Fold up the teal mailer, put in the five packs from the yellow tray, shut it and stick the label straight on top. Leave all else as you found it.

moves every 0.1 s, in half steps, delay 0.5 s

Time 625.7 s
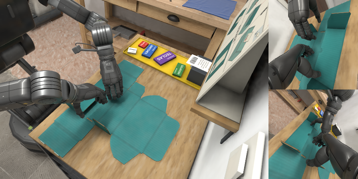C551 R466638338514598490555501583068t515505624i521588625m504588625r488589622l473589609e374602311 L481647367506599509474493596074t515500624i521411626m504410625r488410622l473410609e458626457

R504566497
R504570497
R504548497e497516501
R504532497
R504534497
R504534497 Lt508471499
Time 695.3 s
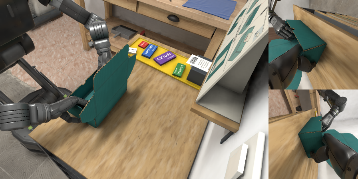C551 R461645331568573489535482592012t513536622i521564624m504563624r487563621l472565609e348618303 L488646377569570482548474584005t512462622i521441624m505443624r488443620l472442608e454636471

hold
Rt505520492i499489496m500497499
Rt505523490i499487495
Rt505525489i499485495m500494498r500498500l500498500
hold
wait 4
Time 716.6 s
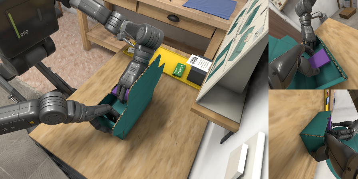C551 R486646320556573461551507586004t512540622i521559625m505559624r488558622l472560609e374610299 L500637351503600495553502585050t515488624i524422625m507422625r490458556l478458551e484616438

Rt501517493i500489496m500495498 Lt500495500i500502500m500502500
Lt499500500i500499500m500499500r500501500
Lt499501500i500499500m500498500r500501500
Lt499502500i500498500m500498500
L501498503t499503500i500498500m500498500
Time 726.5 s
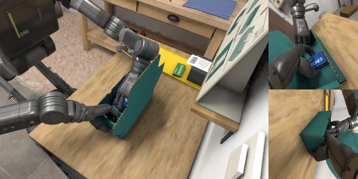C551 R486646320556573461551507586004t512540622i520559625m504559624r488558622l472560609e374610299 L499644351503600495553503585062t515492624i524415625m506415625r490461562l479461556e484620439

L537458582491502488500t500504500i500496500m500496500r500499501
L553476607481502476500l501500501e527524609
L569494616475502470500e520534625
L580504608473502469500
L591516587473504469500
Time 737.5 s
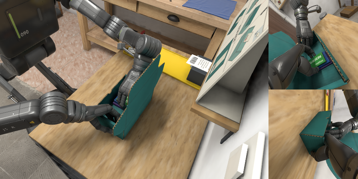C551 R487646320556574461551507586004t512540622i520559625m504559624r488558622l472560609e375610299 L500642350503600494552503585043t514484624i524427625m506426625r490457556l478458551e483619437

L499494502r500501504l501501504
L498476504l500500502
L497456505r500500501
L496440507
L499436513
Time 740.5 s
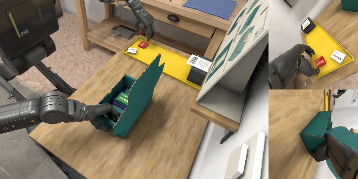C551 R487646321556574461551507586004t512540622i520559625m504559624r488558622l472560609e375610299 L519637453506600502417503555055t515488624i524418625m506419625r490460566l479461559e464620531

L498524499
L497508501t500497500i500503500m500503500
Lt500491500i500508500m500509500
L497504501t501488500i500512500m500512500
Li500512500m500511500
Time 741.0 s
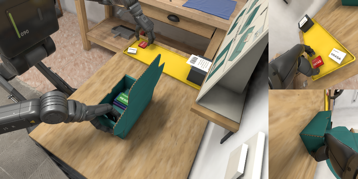C551 R487646321556574461551507586004t512540622i520559625m504559624r488558622l472560609e375610299 L520647452505600503417503555055t515488624i524418625m506419625r490460566l479461559e462624530

Lt501489500i500506500m500506500
Lt501498499i500501499m500501499
Lt501491498i499503499m500503498r500500498l500500499
Lt502484497i499506498m500506497r500500497l500500497
L500502500t502482497i499507499m500507498
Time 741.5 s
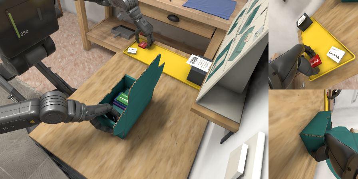C551 R486646321556573461551507586004t512540622i520559625m504559624r488558622l472560609e375610299 L520648452505600503417503555041t514484625i524428626m506428626r490460566l479461559e461625530

L500490500t502481497i499508499m500508498r500500497
L500476500r500500497l501499498
L500450500i499509498m500509498l501499498
L498436499r500500497l501499498
L496452498l500500498
Lm499509497r500499497l500500498
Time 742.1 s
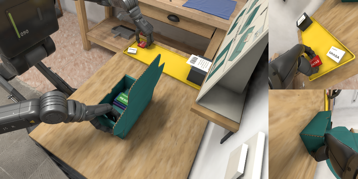C551 R487646321556573461551507586004t512540622i520559625m504559624r488558622l472560609e375610299 L520648452505600503417503555035t514481624i524431625m506431625r490460563l479461557e462624530

L497496501
Lr500499498l500499498
hold
L496492477500510500500
L495484438500528500500r499499499l500499499
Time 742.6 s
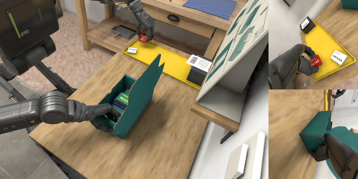C551 R487646321556573461551507586004t512540622i520559625m504559624r488558622l472560609e375610299 L520638452506600503417503555035t515481624i524431625m507431626r490460559l479460554e465621529

L496476404500544500500
L495474392498548499500
L494472391498550499500
L492472395498548499500
L493472396498548499500
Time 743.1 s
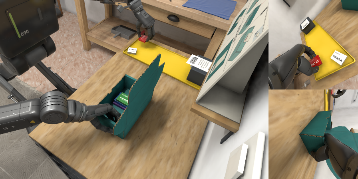C551 R487646321556573461551507586004t512540622i520559625m504559624r488558622l472560609e375610299 L520638449505600502419503559035t515481624i524431625m506431625r490459557l479459551e468622526

L493474396500548500500
L493474396500548500500
L494472394498548499500
L493474396498548499500
L493474396498548499500
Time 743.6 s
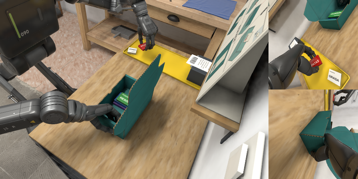C551 R487646321556574461551507586004t512540622i520559625m504559624r488558622l472560609e375610299 L519632422506600500451503587035t515481624i524431625m506431625r490458556l478458551e482626502

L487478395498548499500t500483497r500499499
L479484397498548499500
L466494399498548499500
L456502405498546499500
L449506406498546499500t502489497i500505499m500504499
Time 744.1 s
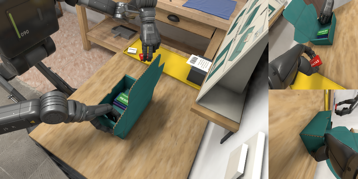C551 R487646321556573461551507586004t512540622i520559625m504559624r488558622l472560609e375610299 L518626395505600498492503600035t515481624i524431625m506431625r490458556l478458551e491621475

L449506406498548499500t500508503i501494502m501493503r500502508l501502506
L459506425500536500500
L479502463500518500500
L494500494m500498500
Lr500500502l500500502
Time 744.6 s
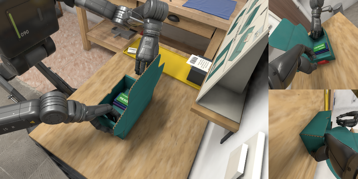C551 R487646321556573461551507586004t512540622i520559625m504559624r488558622l472560609e375610299 L510624369503600495533503594011t515465622i523439623m506440623r490457556l478458551e490614450

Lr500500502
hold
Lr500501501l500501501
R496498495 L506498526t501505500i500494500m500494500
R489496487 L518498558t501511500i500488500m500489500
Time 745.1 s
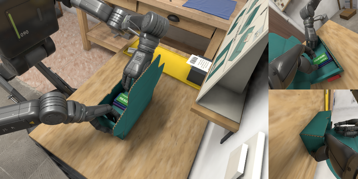C551 R487646320556573461551507586004t512540622i520559625m504559624r488558622l472560609e375610299 L503625356502600495552503585026t514474625i524433625m506433625r490459563l479460557e487611440

R481496476500498500500 L528500582t500513500i500487500m500487500
R475496470 L528504586l501500501
R475498466 L522524572
R480498473500498500500 L515550552
R488498484 L509572530
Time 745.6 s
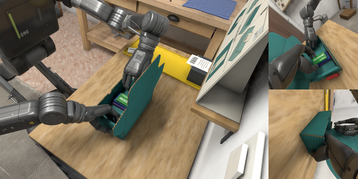C551 R486646319556573461551507586004t512540622i520559625m504559624r488558622l472560609e373610299 L505625361502600495552503585036t515478625i524428626m506428625r490460566l478461559e489612444

R494498494 L504580514
L504560509
L507528516
L511504522
L510498524
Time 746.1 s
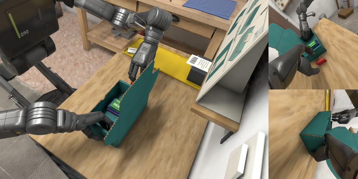C551 R481646312556574463549506587004t512540622i520559625m504559624r488558622l472560609e368609298 L511635377502600494552504585053t515488625i524419626m506419625r490460566l479461560e490620457

L505486512
L497468496
L492466489
L494480494
hold
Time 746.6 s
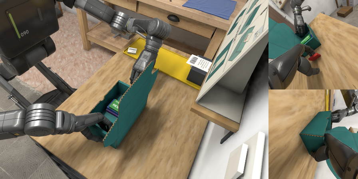C551 R481646312556574463549506587004t512540622i520559625m504559624r488558622l472560609e367609298 L513643380502600495552503585054t515488625i524419626m506419625r490460566l479461560e488624461

hold
L498526499498502499500
L498552499
L498562499500502500500
L499546502
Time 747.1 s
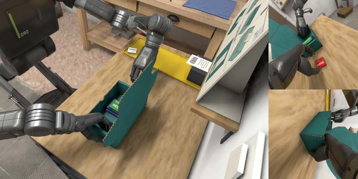C551 R481646312556574463549506587004t512540622i520559625m504559624r488558622l472560609e367609297 L512638379502600495552503585054t515488625i524419626m506419625r490460566l479461560e489622459

L497526501
Lt500496500i500503500m500503500
L499504502t501490500i500508500m500508500
Lt501487500i500512500m500512500
Li500511500m500511500
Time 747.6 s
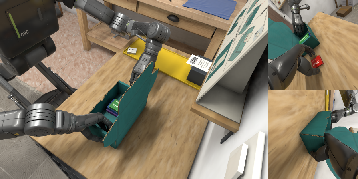C551 R481646312556574463549506587004t512540622i520559625m504559624r488558622l472560609e367609298 L512649379502600494553503585054t515488625i524419626m506419625r490460566l479461560e487627460

Lt500489499i500506500m500505500
Lt501496499i500501500m500501500
Lt501489498i499504499m500503499r500499499l500500498
Lt502483496i499507498m500506497r500500497l500500497
Lt502480496i499508498m500507497
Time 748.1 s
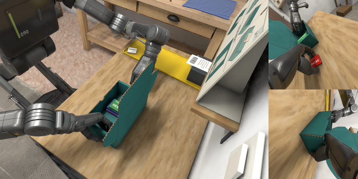C551 R481646312556574463549506587004t512540622i520559625m504559624r488558622l472560609e367609298 L512649379503600495553503585038t515482625i524429626m506429625r490460566l479461560e487627460

L497492501t502480496i499509498m499508498r500500497l501500497
L497476501r500500497
L499450502l501499498
L498436504m500509497r500500497l500500498
L498452504
L498480504r500499497l500500498
L499496502
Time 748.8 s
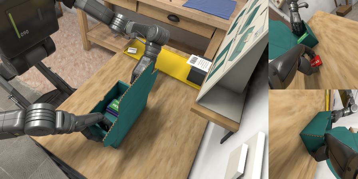C551 R481646312556574463549506587004t512540622i520559625m504559624r488558622l472560609e367609297 L512649379503600495553503585035t515480624i524431626m506430625r490460562l479461556e487626460

hold
Lt501481496r500499498l500499499
L498484504
L497456505
R501496507 L496432507r499499499l500499499
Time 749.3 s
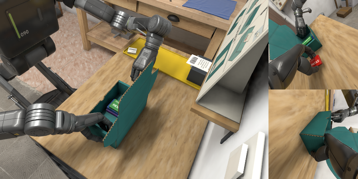C551 R481646312556574463549506587004t512540622i520559625m504559624r488558622l472560609e367609297 L512639379503600494553503585035t515480624i524431626m506430625r490460558l479461553e489623459

R504496518 L493422508
R506498535 L486440497
R509498550498498499500 L475470475
R513498560 L464494457
R514498562500498500500 L461502451e494498469
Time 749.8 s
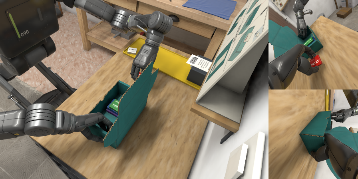C551 R481646312556574463549506587004t512540622i520559625m504559624r488558622l472560609e367609297 L512632379503600494553503585035t515480624i524431626m506430625r490458556l478459552e490619458

R511496554 L461502451
R507496541 L462502454
R505496528 L467500464
R501498514 L483498481
L495498497
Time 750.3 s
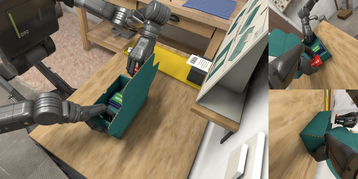C551 R483646322557573463549507587004t512540622i520559625m504559624r488558622l472560609e371610298 L506625373502600494553503585035t515480624i524431626m506430625r490458556l478459551e490616454

hold
hold
hold
L494512483
L489526466500498500500
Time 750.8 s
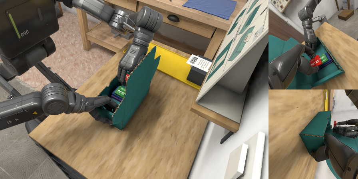C551 R485646329557574463548506587004t512540622i520559625m504559624r488558622l472560609e375611299 L499625364503600494553503585035t515480624i524431626m506430625r490458556l478459551e489616447

L490546469500496500500
L495554488
L498550499
L501536503498498499500
L501518503
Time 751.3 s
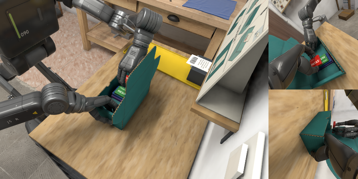C551 R485646330557574463548506587004t512540622i520559625m504559624r488558622l472560609e375611300 L498628361502600494553504585035t515480624i524431626m506430625r490458556l478459551e488617445

Lt501486498i499507499m500507498r500499500
L499498502t500495499i500502499m500502499
Lt500501500i500499500m500499500r500501500
Lt500501500i500498500r500501500
Lt500502500i500498500m500498500
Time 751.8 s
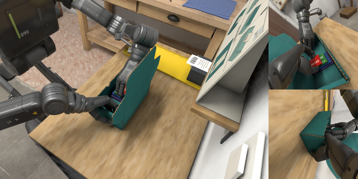C551 R485646329557574463548506587004t512540622i520559625m504559624r488558622l472560609e375611299 L498639359503600494551504586035t515480624i524431626m506430625r490458556l478459551e486622446

Lt500502500i500498500m500497500
Lt500505500i500493500m500493500r500500501l500501501
Lt500507500i500490500m500491500r500502503l501502503
Lt501504500i500492500r500501506l501502505
Lr500501504l501501503
Lr500500503l500500502
Lt500499500r500500502l500500502
L498494504
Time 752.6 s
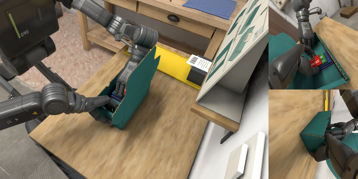C551 R485646329557574463548506587004t512540622i520559625m504559624r488558622l472560609e375611299 L498639359503600494551504586046t514485625i524425626m507424625r490459557l478459552e486622446

L498476504r500500502
L498454508r500500502l501500502
L503434527r500500502
L513428551t500497500i500503500m500503500r500500502l500500502
Rt501518492 L528446582500494500500t500496500i500502500m500502500l500500501
L541472605500488500500t500498500r500500501
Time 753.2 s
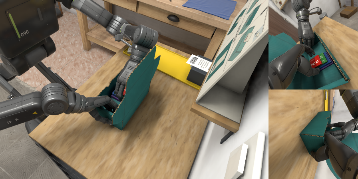C551 R485646329557574463548506587004t512540622i520559625m504559624r488558622l472560609e375611299 L498639359503600494551504586054t515488625i524419626m507419625r490460563l478461557e486622446

L544492618502482501500t500495500i500503500m500503500
L536498621502482501500t500500499i500501500m500501500
L517510622501484503500t500501500
L501520622500484500500t500502500
L490528622500484500500
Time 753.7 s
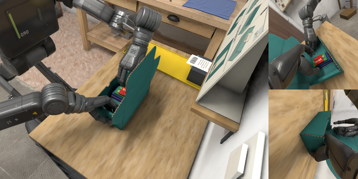C551 R485646329557574463548506587004t512540622i520559625m504559624r488558622l472560609e375611299 L502625371503600494549504587049t515485625i524421626m507421625r490460566l478461559e490618456

L486528620500484500500
L486530620501484503500
L488530621502482501500
L488532621502482501500
L487528614502484501500
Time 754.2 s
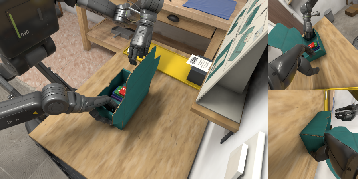C551 R485646329557574463548506587004t512540622i520559625m504559624r488558622l472560609e375611299 L508627401504600494535504594048t515485624i524422626m507422625r490460566l479461559e488625484

L491516575e455480578
L494504527
L498498499500500500500
hold
L498498499
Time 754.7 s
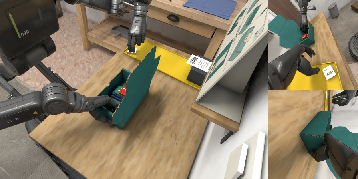C551 R485646330557574463548506587004t512540622i520559625m504559624r488558622l472560609e375611300 L505635432505600495520504598048t515485624i524422626m507422625r490460566l479461559e474627516

hold
L498514499t500499500
L498540495
L497552494
L497540496
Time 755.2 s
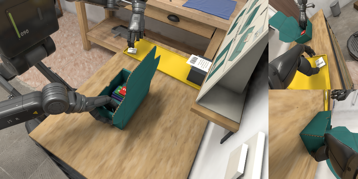C551 R485646330557574463548506587004t512540622i520559625m504559624r488558622l472560609e375611300 L505637438505600495518504598048t515485624i524422626m507422625r490460566l479461559e472625520

L501520503
L506508510
L507500516
L508498518
L507498513500498500500
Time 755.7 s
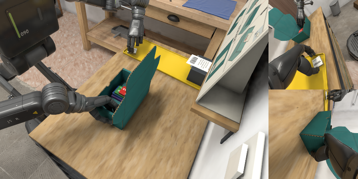C551 R485646330557574463548506587004t512540622i520559625m504559624r488558622l472560609e375611300 L504645437504600495518504598047t515484624i524422626m507422625r490460566l479461559e469628520

L503498506
L498498499i500501500
L494500494
L492504493
L493510496
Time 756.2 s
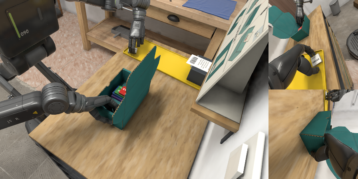C551 R485646330557574463548506587004t512540622i520559625m504559624r488558622l472560609e375611300 L507647441505600495517504598047t515484624i524422626m507422625r490460566l479461559e468628522

L496510498
hold
hold
hold
L500504500t500494500i500506500m500506500
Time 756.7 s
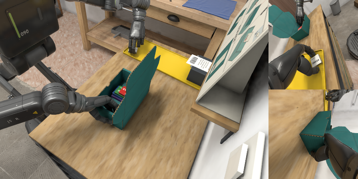C551 R485646330557574463548506587004t512540622i520559625m504559624r488558622l472560609e375611300 L506648440504600495517504598047t515484624i524422626m507422625r490460566l479461559e468628522

Lt500489500m500511500
L497506501i500506500m500505500
Lt500495500i500506500m500505500
L498506499t500496499i500503499m500502499
L498504499t502490498i499505499m499506498r500500498l500500498
L500492500t502482496i499507498m499508497r500500497l501500497
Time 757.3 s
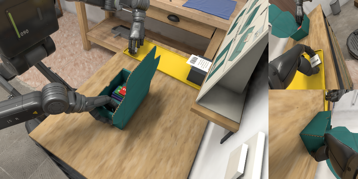C551 R485646330557574463548506587004t512540622i520559625m504559624r488558622l472560609e375611300 L506648440505600496517503599041t515483625i524427626m507427625r490460566l479461559e468628522

L500476500t502481496
L500452500t502481496i499508498m500509497r500500497l501499497
L497438501i499509498r500500497
L496452500t501482496l500500498
Lr500500497l500500498
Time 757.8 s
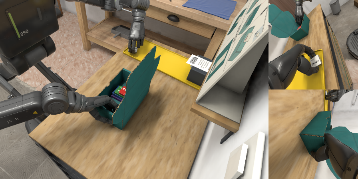C551 R485646330557574463548506587004t512540622i520559625m504559624r488558622l472560609e375611300 L506648440504600496517503598036t515481624i523430625m506430625r490460564l479461558e468628522

hold
Lr500499497l500499498
hold
hold
Lr500499499l500499498
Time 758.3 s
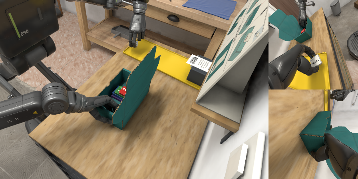C551 R485646330557574463548506587004t512540622i520559625m504559624r488558622l472560609e375611300 L506638440505600495517504599035t515480624i523430625m506430625r490460560l479460554e471625521

hold
L498496499
Lr500499499
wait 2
L504484459500506500500
L513472418500512500500
L518462393500516500500
L517462395501514498500
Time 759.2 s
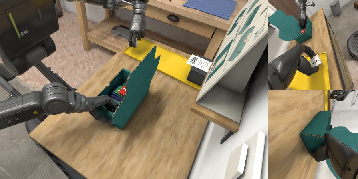C551 R485646330557574463548506587004t512540622i520559625m504559624r488558622l472560609e375611300 L506638440504600495517504598035t515480624i523430625m506430625r490458556l478459551e471625521

L514462396501514498500
L514462396501514498500
L514462396498514499500
L513464398498514499500
L502472396498514499500
L486482396498514499500
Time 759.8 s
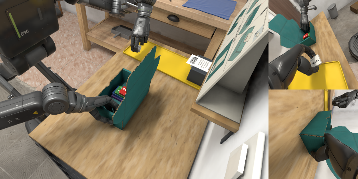C551 R485646330557574463548506587004t512540622i520559625m504559624r488558622l472560609e375611300 L510631419504600495527503596035t515480624i523430625m506430625r490458556l478459551e485625495

L467494398498514499500
L458502402499514497500
L451506402499514497500
L451508407498514499500
L457510421
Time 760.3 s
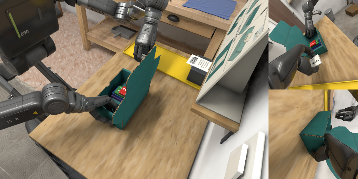C551 R485646330557574463548507587004t512540622i520559625m504559624r488558622l472560609e375611300 L512624392503600495539503592035t515480624i523430625m506430625r490458556l478459551e492618468

L468518441
L481532464
L489548483
L498548495
L503536499
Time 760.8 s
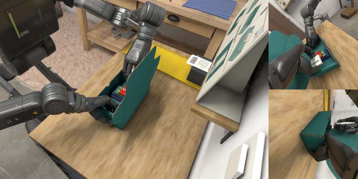C551 R485646329557574463548506587004t512540622i520559625m504559624r488558622l472560609e375611300 L501625366503600495550503586035t515480624i523430625m506430625r490458556l478459551e489616448

L502520501
Lt500486498i500507499m500506499r500499500
Lt500495500i500502500m500502500
Lt500501500i500499500m500499500r500501500
Li500498500m500499500r500501500
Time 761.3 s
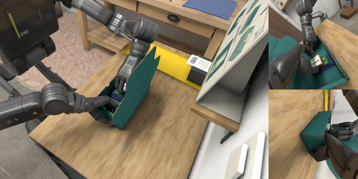C551 R485646329557574463548506587004t512540622i520559625m504559624r488558622l472560609e375611300 L498635359503600494550504586035t515480624i523430625m506430625r490458556l478459551e486620446

Lt500501500i500498500m500498500
Lt500502500i500497500m500498500
Lt500505500i500493500m500493500r500500501l500501501
Lt500507500i500492500m500491500r500502503l501503503
Lt500504500r500501506l501502505
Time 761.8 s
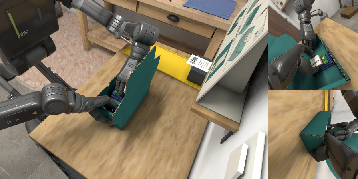C551 R485646329557574463548506587004t512540622i520559625m504559624r488558622l472560609e375611300 L498636359503600494550504586037t515482625i524429626m506429625r490458556l478459551e486621446

hold
Lr500500503l500500503
Li500499500r500500502l500499503
L500494504r499500502l500500503
L498476504
